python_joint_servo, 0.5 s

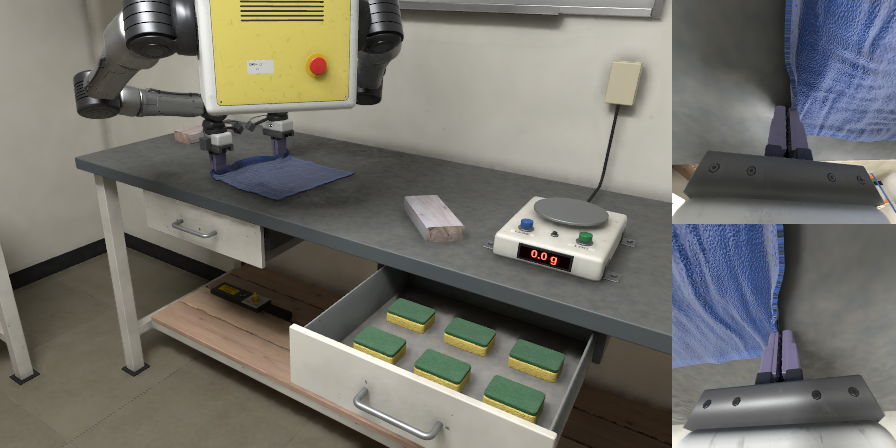R joints 59 18 -78 66 63 -82 -73, 586 -112 197, -3 -2 -100, 86 51 -4, 3. L joints 58 29 -88 96 63 -79 10, 462 97 197, -4 -2 -100, -86 -51 4, 2. Torso joints 481. Base. Camera -1157 212 700, 88 -26 -40, -28 -96 1
right.servo_j([1.030, 0.319, -1.354, 1.160, 1.093, -1.438, -1.282])
right.gripper.move(0.003)
left.servo_j([1.015, 0.506, -1.536, 1.677, 1.101, -1.386, 0.167])
left.gripper.move(0.002)
torso.move(0.481)
base.move(0.000, 0.000, 0.000)

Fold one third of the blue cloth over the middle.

right.servo_j([0.943, 0.640, -1.296, 1.738, 0.937, -1.312, -1.050])
right.gripper.move(0.000)
left.servo_j([1.058, 0.435, -1.631, 1.995, 0.816, -1.656, 0.550])
left.gripper.move(0.000)
